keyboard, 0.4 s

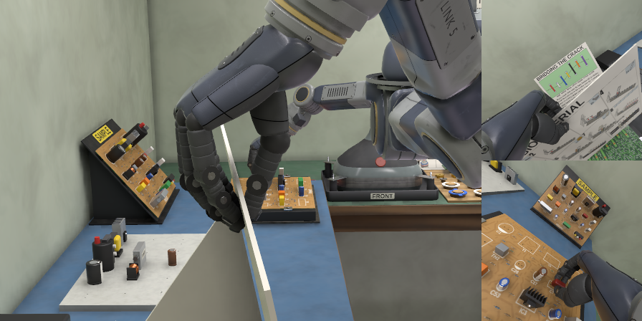R 49 468 1844, -5 100 0, -100 -5 6, 6, tips 14 35 124, 23 56 126, 5 57 125, -10 43 56, -22 42 51. L -5 154 521, 6 99 8, 100 -5 -7, 0, tips 15 -40 123, 21 -52 125, 3 -50 124, -13 -48 122, -28 -50 109. Base. Camera 531, -1 22 97, 100 3 0

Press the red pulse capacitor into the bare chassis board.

R> d1 f5 s1 l1 x6 thumb -1 -1 0
